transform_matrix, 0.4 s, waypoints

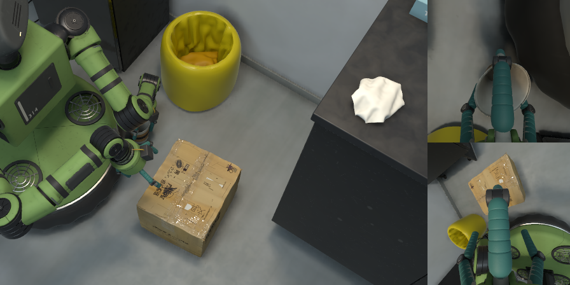R 490 6 506, 28 28 -92, 20 -95 -23, 102. L 234 261 80, -1 -35 -94, -69 -67 26, 78. Camera 925 -465 1954, -21 40 -89, 84 55 5
right matrix: 0.940 0.198 0.278 0.490 0.119 -0.954 0.276 0.006 0.320 -0.226 -0.920 0.506; gripper: 0.102
left matrix: 0.721 -0.693 -0.012 0.234 -0.652 -0.672 -0.353 0.261 0.236 0.262 -0.936 0.080; gripper: 0.078

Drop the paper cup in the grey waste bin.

right matrix: 0.940 0.197 0.278 0.490 0.119 -0.954 0.275 0.007 0.319 -0.225 -0.920 0.506
left matrix: 0.729 -0.685 -0.018 0.256 -0.642 -0.674 -0.366 0.287 0.239 0.278 -0.930 0.153; gripper: 0.069
